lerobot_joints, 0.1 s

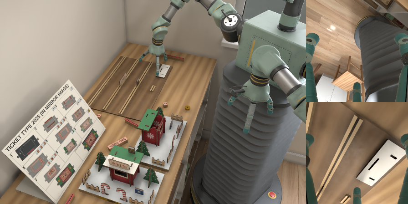R joints 56 114 -109 104 -106 39 43, 113 -657 46, 6 -10 -99, -50 86 -11, 142, tips 0 -89 143, 77 45 142, -77 45 143. L joints 99 27 -74 134 -112 122 -22, 310 89 317, 0 0 -100, 0 -100 0, 142, tips 0 82 147, 71 -41 147, -71 -41 147. Torso joints 396. Base. Camera 1062 436 1053, -48 -56 -67, -76 65 0
{"right_j1.pos": 56.0, "right_j2.pos": 113.6, "right_j3.pos": -108.8, "right_j4.pos": 104.2, "right_j5.pos": -105.6, "right_j6.pos": 39.3, "right_j7.pos": 43.3, "right_grip.pos": 100, "right_thumb_x.pos": 0.0, "right_thumb_y.pos": -88.8, "right_thumb_z.pos": 142.7, "right_index_x.pos": 77.3, "right_index_y.pos": 45.0, "right_index_z.pos": 142.2, "right_middle_x.pos": -76.9, "right_middle_y.pos": 44.8, "right_middle_z.pos": 142.8, "left_j1.pos": 99.4, "left_j2.pos": 27.3, "left_j3.pos": -74.2, "left_j4.pos": 134.2, "left_j5.pos": -111.7, "left_j6.pos": 121.6, "left_j7.pos": -22.3, "left_grip.pos": 100, "left_thumb_x.pos": 0.0, "left_thumb_y.pos": 82.0, "left_thumb_z.pos": 146.6, "left_index_x.pos": 71.1, "left_index_y.pos": -41.0, "left_index_z.pos": 146.5, "left_middle_x.pos": -71.1, "left_middle_y.pos": -41.0, "left_middle_z.pos": 146.5, "t1.pos": 396.2, "forward.pos": 0.0, "left.pos": 0.0, "turn_left.pos": 0.0}

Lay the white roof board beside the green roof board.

{"right_j1.pos": 56.0, "right_j2.pos": 113.2, "right_j3.pos": -109.2, "right_j4.pos": 104.0, "right_j5.pos": -106.0, "right_j6.pos": 39.0, "right_j7.pos": 43.9, "right_grip.pos": 100, "right_thumb_x.pos": 0.0, "right_thumb_y.pos": -89.4, "right_thumb_z.pos": 143.0, "right_index_x.pos": 76.9, "right_index_y.pos": 45.2, "right_index_z.pos": 142.1, "right_middle_x.pos": -77.3, "right_middle_y.pos": 45.0, "right_middle_z.pos": 142.3, "left_j1.pos": 99.4, "left_j2.pos": 27.3, "left_j3.pos": -74.2, "left_j4.pos": 134.2, "left_j5.pos": -111.7, "left_j6.pos": 121.7, "left_j7.pos": -22.3, "left_grip.pos": 100, "left_thumb_x.pos": 0.0, "left_thumb_y.pos": 82.0, "left_thumb_z.pos": 146.6, "left_index_x.pos": 71.1, "left_index_y.pos": -41.1, "left_index_z.pos": 146.5, "left_middle_x.pos": -71.1, "left_middle_y.pos": -41.0, "left_middle_z.pos": 146.5, "t1.pos": 396.2, "forward.pos": -0.2, "left.pos": -0.1, "turn_left.pos": 0.0}
